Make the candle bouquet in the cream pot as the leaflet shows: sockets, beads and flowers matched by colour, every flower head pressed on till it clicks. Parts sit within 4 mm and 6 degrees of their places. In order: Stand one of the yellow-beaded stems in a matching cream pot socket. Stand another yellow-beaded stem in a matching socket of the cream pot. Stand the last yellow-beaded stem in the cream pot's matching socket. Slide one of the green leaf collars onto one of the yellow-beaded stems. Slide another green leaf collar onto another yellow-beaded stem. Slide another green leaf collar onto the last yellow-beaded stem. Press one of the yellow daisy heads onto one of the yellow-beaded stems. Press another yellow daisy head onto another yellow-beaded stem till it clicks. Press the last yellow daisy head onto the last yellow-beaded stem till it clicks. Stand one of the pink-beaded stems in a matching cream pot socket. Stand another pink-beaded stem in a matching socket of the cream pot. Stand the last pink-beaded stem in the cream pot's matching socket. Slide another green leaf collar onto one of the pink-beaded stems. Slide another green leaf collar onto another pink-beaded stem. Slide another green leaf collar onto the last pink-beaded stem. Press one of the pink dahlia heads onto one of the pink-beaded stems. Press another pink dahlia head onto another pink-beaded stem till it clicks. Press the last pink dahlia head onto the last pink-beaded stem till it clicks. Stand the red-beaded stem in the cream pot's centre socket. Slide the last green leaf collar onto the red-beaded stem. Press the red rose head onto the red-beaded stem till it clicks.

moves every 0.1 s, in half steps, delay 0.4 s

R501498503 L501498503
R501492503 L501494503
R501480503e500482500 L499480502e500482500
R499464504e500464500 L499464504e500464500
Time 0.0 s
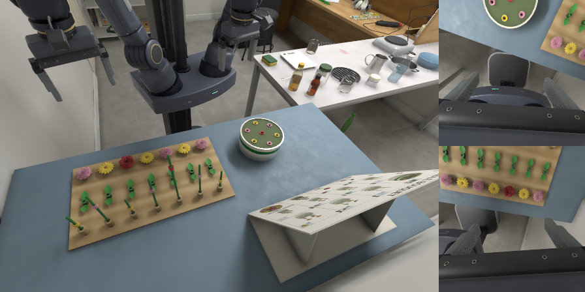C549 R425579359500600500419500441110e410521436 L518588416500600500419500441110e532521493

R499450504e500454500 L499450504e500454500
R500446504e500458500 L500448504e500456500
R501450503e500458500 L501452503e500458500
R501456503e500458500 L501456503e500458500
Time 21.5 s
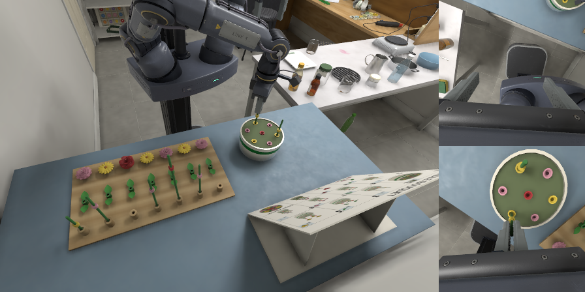C549 R541623399500600500460500409005e468537391 L547571462500600500419500441110e536507540

hold
hold
hold
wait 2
R499496502
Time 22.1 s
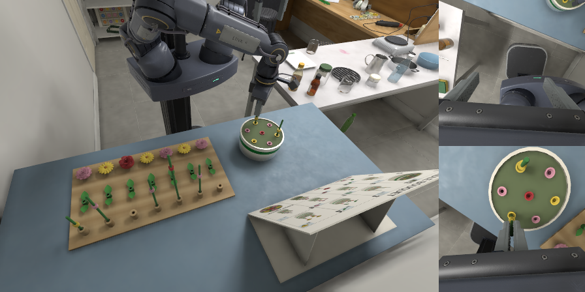C549 R541625399500600499460500409005e468538390 L547571462500600500419500441110e536507540

R499484502
R499468502
R497452501
R496438499
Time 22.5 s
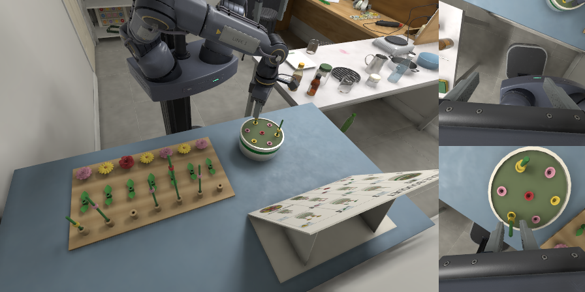C549 R541625399500600499460500409026e468538390 L547571462500600500419500441110e536507540

R486420492
R472412483
R447428466e438470499
R424458453
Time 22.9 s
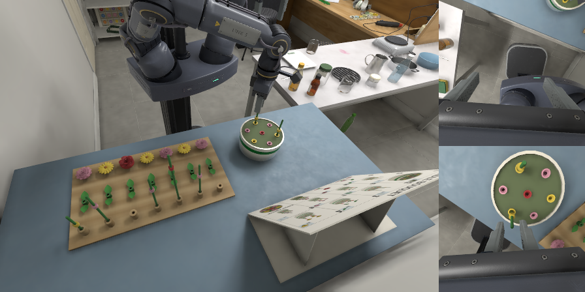C549 R541617399500600499460500408026e467536391 L547571462500600500419500441110e536507540

R411484442
R406500439
R407510442
R404512439e421494499
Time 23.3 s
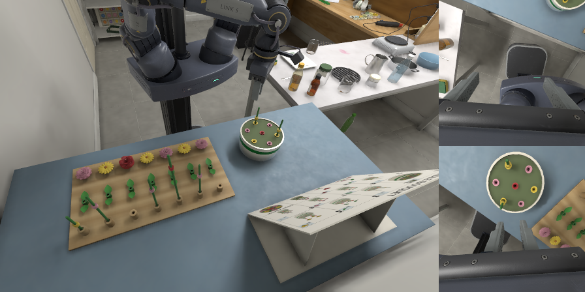C549 R533602393501600499460500409026e458529393 L547571462500600500419500441110e536507540

R406514439
R406514439
R407512440
R406512438
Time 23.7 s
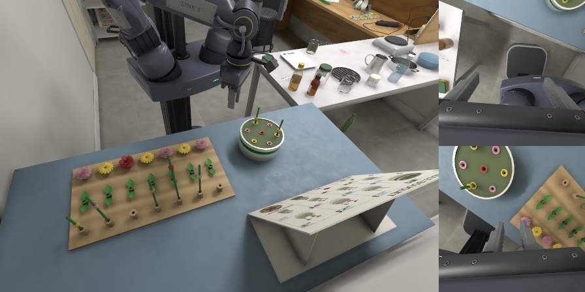C549 R514602380501600499460500408026e440524392 L547571462500600500419500441110e536507540

R406512439e445500509
R406512439
R406512439
R406512439
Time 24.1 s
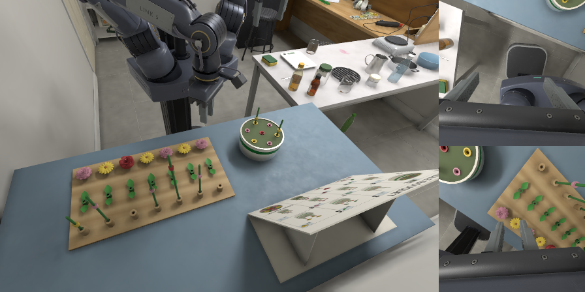C549 R494605366501600500460500408026e425523394 L547571462500600500419500441110e536508540

R407512440
R406512438
R407512440e465520495
R406512439
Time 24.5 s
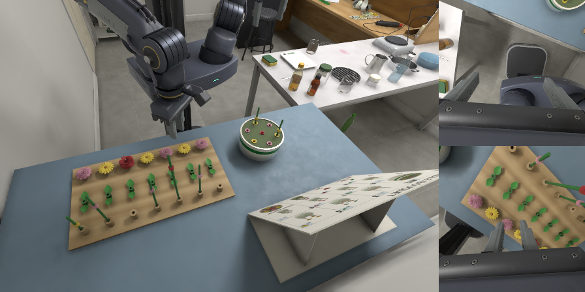C549 R474608353501600500460500408026e415523396 L547571462500600500419500441110e536507540

R407512440
R407512440
R409512441
R408514438
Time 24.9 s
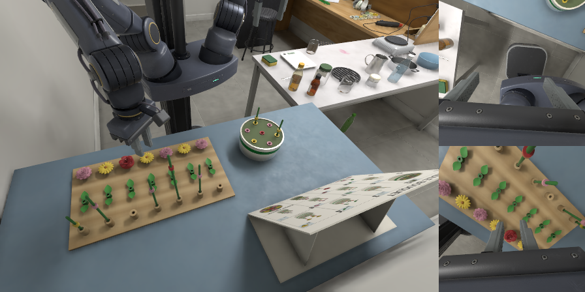C549 R454611339501600500460500408026e407525396 L547571462500600500419500441110e536507539

R417516433
R425518428e488560459
R439520420
R450520418
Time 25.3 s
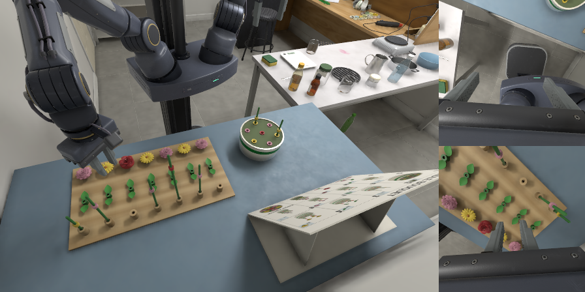C549 R434614325501600500460500408026e402531394 L547571462500600500419500441110e536508540

R472516435
R487510461499500502500
R496502483
hold
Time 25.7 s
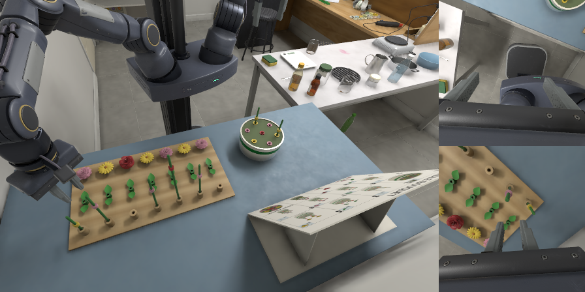C549 R419618309501600500460500409026e400543385 L547571462500600500419500441110e536507539

hold
hold
hold
hold
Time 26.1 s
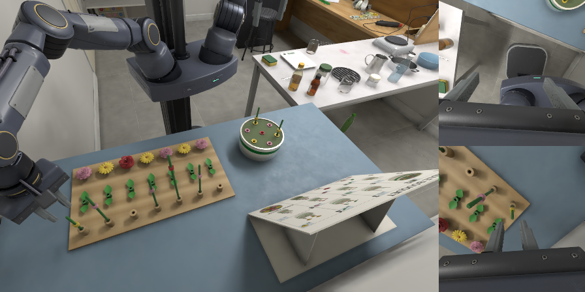C549 R416621301500600500460500409026e404553378 L547571462500600500419500441110e536508540

R504496501
hold
R503496503
hold
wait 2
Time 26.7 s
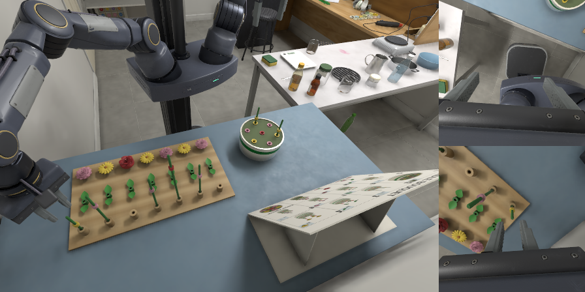C549 R416620301500600500460500409026e405553378 L547571462500600500419500441110e536508540

R502512501
R502528501
R500544500
R500552500
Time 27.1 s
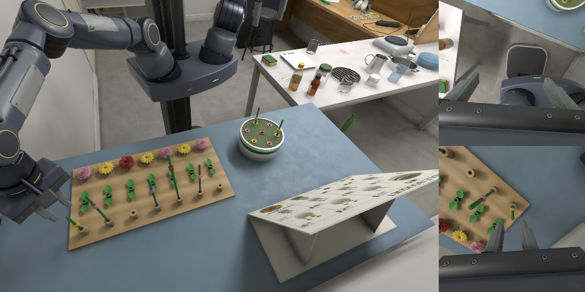C549 R416620301500600500460500409026e405553378 L547571462500600500419500441110e536508540

R500544500
R501530503500500500474
R500514504
R500506504
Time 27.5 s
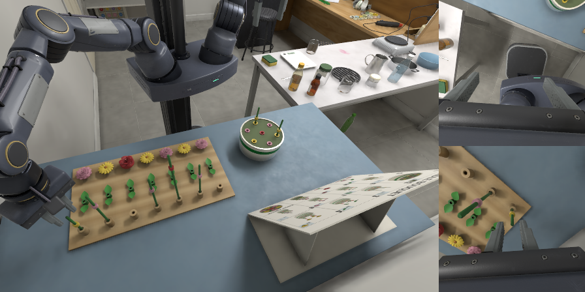C549 R416627300500600500460500409026e404555377 L547571462500600500419500441110e536508540

R499500502
hold
hold
hold
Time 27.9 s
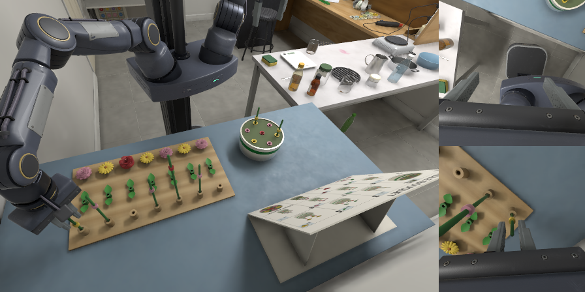C549 R417634300500600500460500409014e404558376 L547571462500600500419500441110e536508540

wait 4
R499498504
hold
hold
hold
R501484503
R501466503
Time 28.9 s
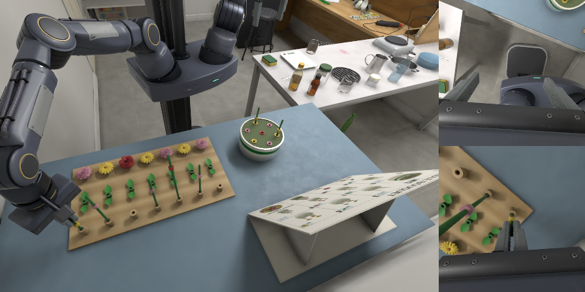C549 R416634300500600500460500409005e404559376 L547571462500600500419500441110e536508540

R500444504
R503436510
R507432531
R519440555e475436542
R539456575e473430552
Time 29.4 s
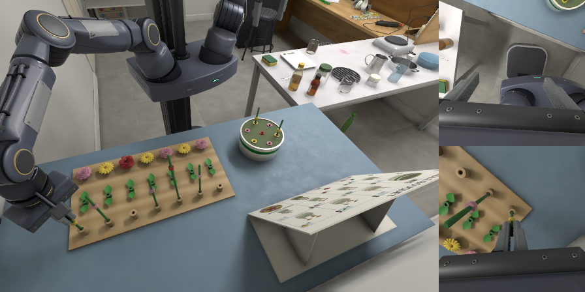C549 R416629300500600500460500409005e404557377 L547571462500600500419500441110e536508540

R559474585
R581484577
R597488564
R605490556
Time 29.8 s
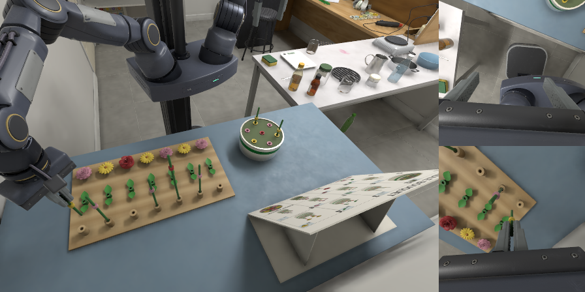C549 R419616308500600499460499409005e402546382 L547571462500600500419500441110e536507540

R601490555
R601488555e527484502
R599488554e527490498
R599490554
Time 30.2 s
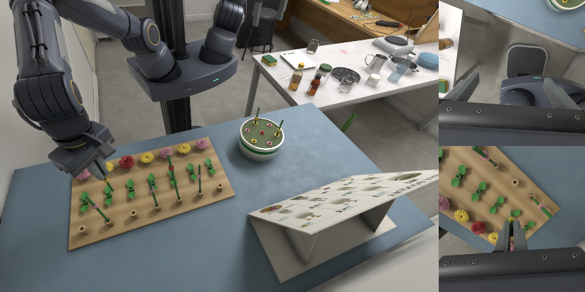C549 R437613323500600500460500409005e402534390 L547571462500600500419500441110e536507539

R603490555
R603490555
R603490555
R601490555
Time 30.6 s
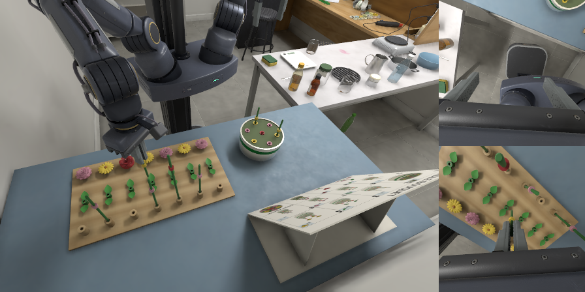C549 R459612335500600500460500409005e409530391 L547571462500600500419500441110e536508539

R603490555e553506484
R601488555e555510485
R603490555e563510486
R601490555e568510490
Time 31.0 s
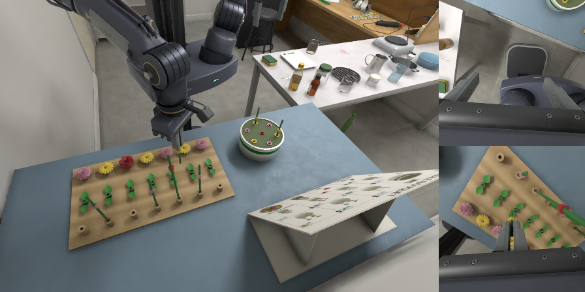C549 R481610346500600500459500409005e418528390 L547571462500600500419500441110e536507539

R601490555e574512492
R599490554e576514498
R597490553e579516501
R597490553e582518504
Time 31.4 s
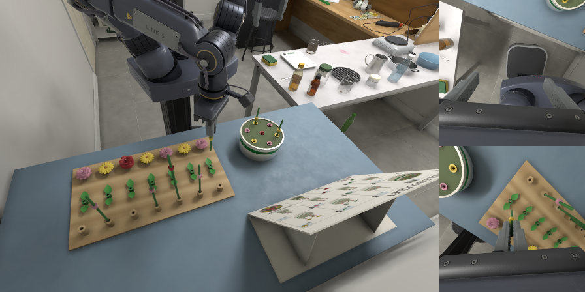C549 R503608358500600500460500409005e431529387 L547571462500600500419500441110e536508540

R589490548e578518509
R567492537e558514510
R542496525e538510506
R519498512
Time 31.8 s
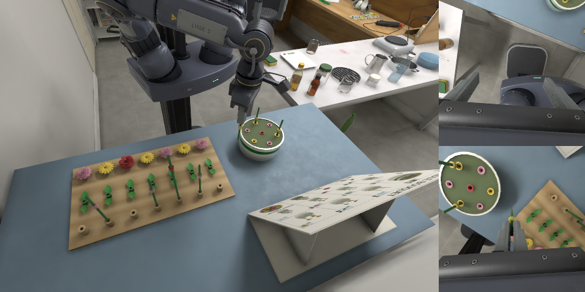C549 R525606369500600500460500409005e448532386 L547571462500600500419500441110e536508540

hold
hold
hold
hold
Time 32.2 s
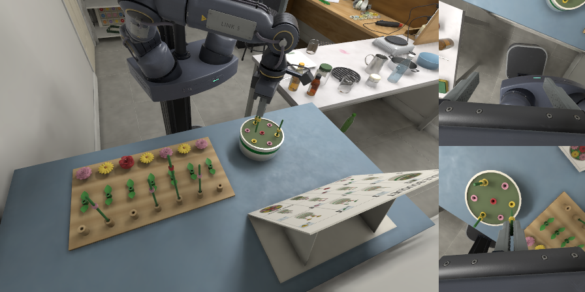C549 R538605376500600500460500409005e460535388 L547571462500600500419500441110e536508540

R496498500
hold
hold
hold
R498512499
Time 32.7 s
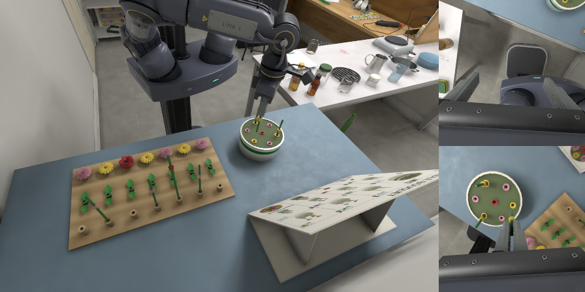C549 R538605376500600500460500409005e461535388 L547571462500600500419500441110e536507540

R498528499
R496542499498500499500
R497546497
R498540499
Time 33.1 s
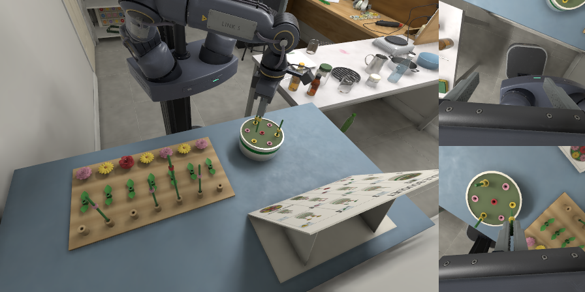C549 R538605376500600500460500409005e461535388 L547571462500600500419500441110e536507540

R499532502
R499530502
R497536501
R497536501
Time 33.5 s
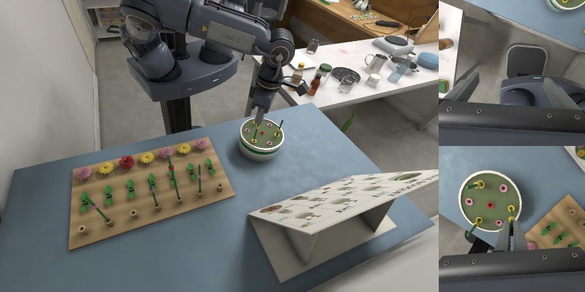C549 R537614375500600499460500409005e461538387 L547571462500600500419500441110e536507540

R497530501
R497516501
hold
hold
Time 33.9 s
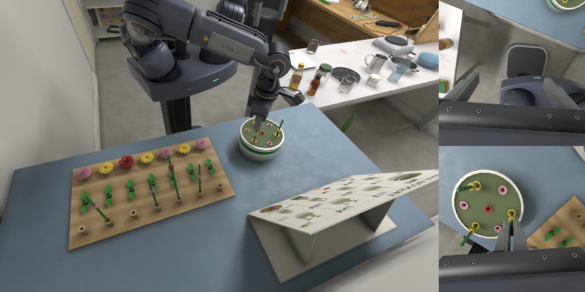C549 R538622376500600499460500408005e463540386 L547571462500600500419500441110e536507540

hold
R497504501500500500521
hold
hold
hold
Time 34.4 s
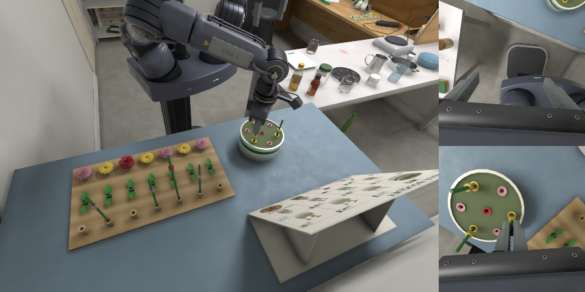C549 R538624376500600499460500409005e463541385 L547571462500600500419500441110e536507540

hold
hold
R497490501
R497478501e496500499
R499462502500502500500
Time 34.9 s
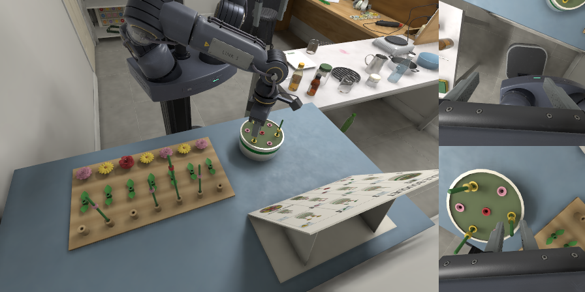C549 R538625375500600499460500408026e463542385 L547571462500600500419500441110e536507540

R500450500500504500500
R498444506500510500500
R490448513500520500500
R480472522500526500509
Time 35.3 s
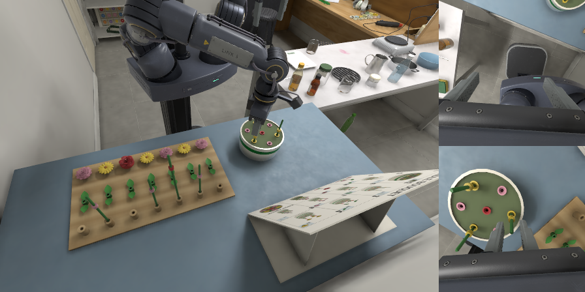C549 R537623376500600499460500408026e463541385 L547571462500600500419500441110e536508540

R465508534500528500500
R453536522500530500500
R442548494502532501500
R434554466502534501500e458506481
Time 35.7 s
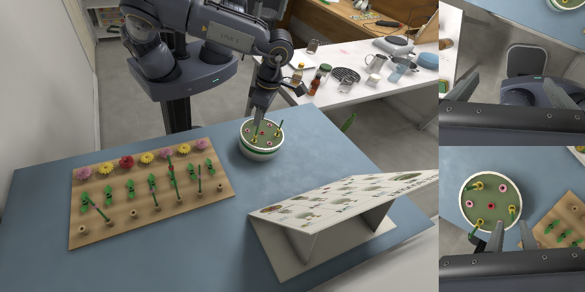C549 R537612377500600499452500412026e461536388 L547571462500600500419500441110e536508540

R429556451500534500500
R428558444500534500500
R426558441500536500500
R429556444500534500500
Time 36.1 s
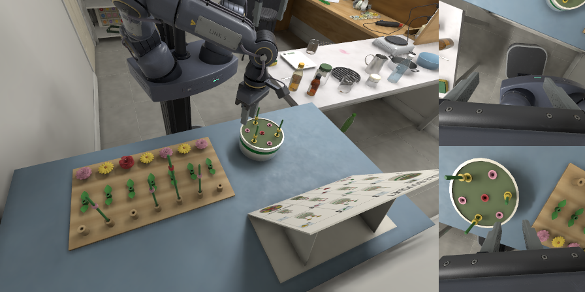C549 R528618380500600499434499425035e454532388 L547571462500600500419500441110e536508540

R432552448500532500500
R446542457500526500500e472518483
R462528470498518499500
R478516485498512499500
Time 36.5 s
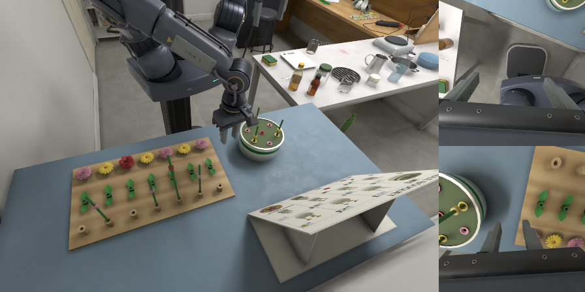C549 R513630368500600500417500445035e446535384 L547571462500600500419500441110e536508540

R491504496
hold
hold
hold
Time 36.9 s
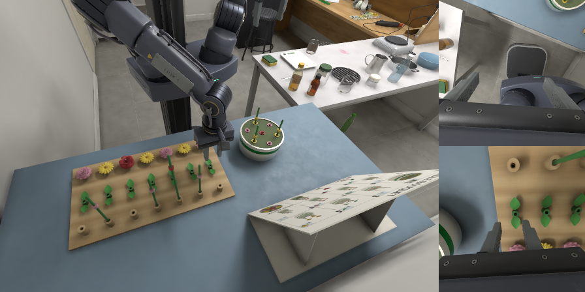C549 R501640358500600500407500462035e440538381 L547571462500600500419500441110e536507540

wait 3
R502500501
hold
R499498502
hold
R499500502
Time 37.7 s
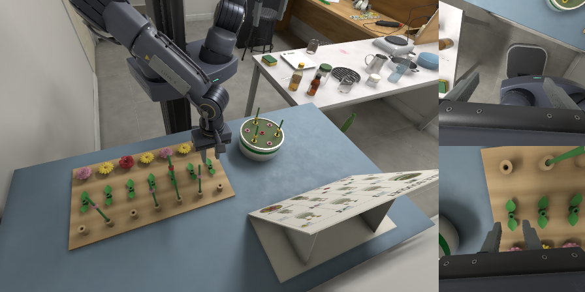C549 R500640358500600500407500464035e440538381 L547571462500600500419500441110e536507540

R499512502
R497524501
R497538501
R497548501
R499542502
